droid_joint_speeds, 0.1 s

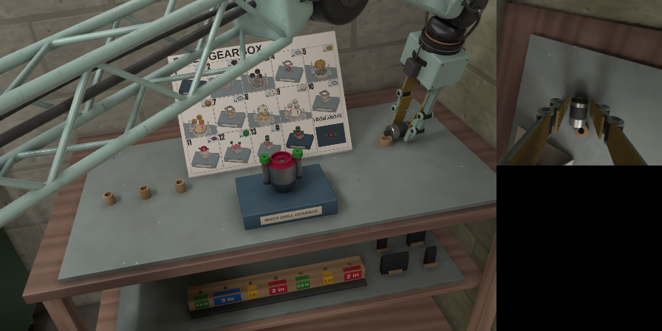R joints 54 78 35 18 63 18, 762 -850 48, 26 10 -96, -95 -17 -28, 52. Torso joints 164. Camera -162 -364 637, 82 -6 -56, -15 -98 -11

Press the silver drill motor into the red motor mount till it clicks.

[0.00, 0.00, 0.00, 0.00, 0.00, 0.00, 0.71, 0.000]
